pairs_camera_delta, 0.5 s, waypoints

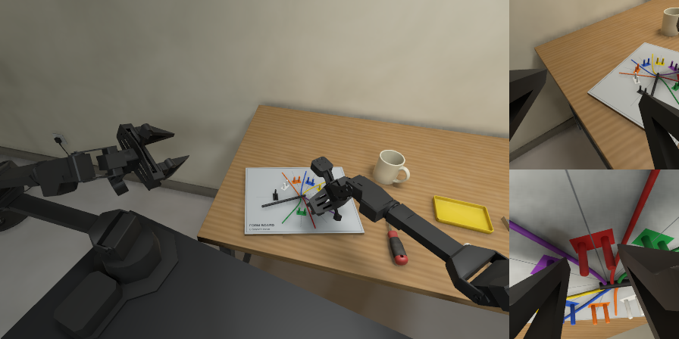R 193 111 858, -25 36 90, -86 35 -37, 35. L -181 -51 650, 64 -23 73, 58 77 -26, 66. Camera 1511, 0 -72 -69

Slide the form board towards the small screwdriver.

R: position x=-1 y=+0 z=+0 grip=-23
